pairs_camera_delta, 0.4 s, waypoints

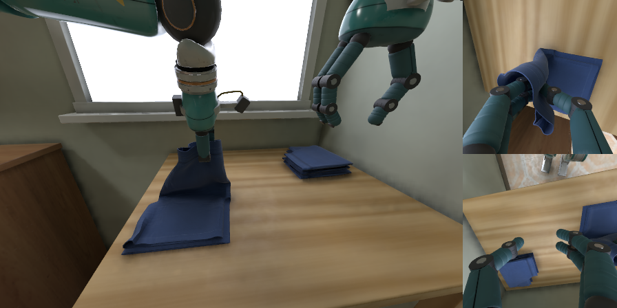R 182 -59 229, 0 92 40, -100 0 0, 51, tips 0 -35 145, 12 34 146, -12 34 147. L -55 2 338, -3 71 70, 11 70 -71, 0, tips 0 7 142, 12 -6 144, -12 -6 144. Base. Head 13 23. Camera 1044, 0 -92 -38

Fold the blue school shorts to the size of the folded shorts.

R: position x=+0 y=+0 z=+0 rotation rx=-0.1 ry=+0.0 rz=+0.0 grip=+1 thumb thumb_x=+0 thumb_y=+0 thumb_z=+0 index index_x=+0 index_y=+0 index_z=+0 middle middle_x=+0 middle_y=+0 middle_z=+0 | L: position x=+1 y=+3 z=-4 rotation rx=+1.0 ry=+0.0 rz=+0.0 thumb thumb_x=+0 thumb_y=-24 thumb_z=-16 index index_x=+0 index_y=+20 index_z=-11 middle middle_x=+0 middle_y=+20 middle_z=-10 | base forward=+0 left=+0 turn_left=+0.0
